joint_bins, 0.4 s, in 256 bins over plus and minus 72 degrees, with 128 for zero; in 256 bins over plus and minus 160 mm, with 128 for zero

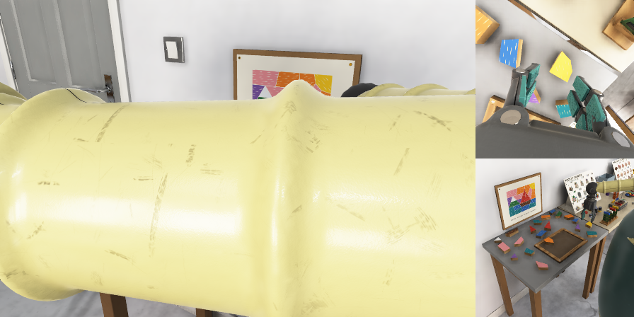R joints 127 81 45 117 -89 -80 -68, 585 -502 79, 0 1 -100, -98 -20 0, 63. Torso joints 653. Base. Camera 0 -597 455, 81 45 -38, 48 -87 -1

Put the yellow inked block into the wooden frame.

128 131 127 127 126 128 129 144 128 128 128 128
